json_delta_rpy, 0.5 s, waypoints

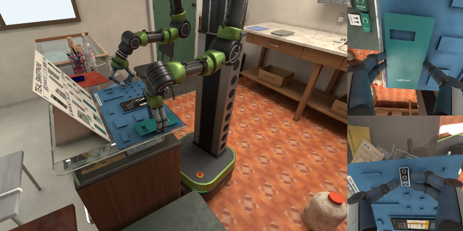R 418 -241 26, 6 -2 -100, -97 24 -6, 22, tips 0 -20 130, 12 19 131, -12 19 131. L 502 154 25, 0 0 -100, -24 -97 0, 76, tips 0 47 146, 12 -46 146, -12 -46 146. Base. Camera 862 657 501, -54 -60 -59, -73 69 -3

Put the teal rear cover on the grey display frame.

{"right": {"position": {"x": 0.0, "y": 0.1, "z": 0.5}, "thumb": {"thumb_x": 0.0, "thumb_y": 0.4, "thumb_z": 0.2}, "index": {"index_x": 0.0, "index_y": 0.2, "index_z": -0.1}, "middle": {"middle_x": 0.0, "middle_y": 0.2, "middle_z": -0.1}}, "left": {"position": {"x": -31.4, "y": -93.8, "z": 16.1}, "rotation": {"roll": 0.0, "pitch": 0.0, "yaw": 0.5}, "grip": 0.49, "thumb": {"thumb_x": 0.0, "thumb_y": -5.8, "thumb_z": 0.0}, "index": {"index_x": 0.0, "index_y": 5.5, "index_z": -0.1}, "middle": {"middle_x": 0.0, "middle_y": 4.6, "middle_z": 0.0}}, "base": {"forward": 0.2, "left": -0.1, "turn_left": 0.0}}
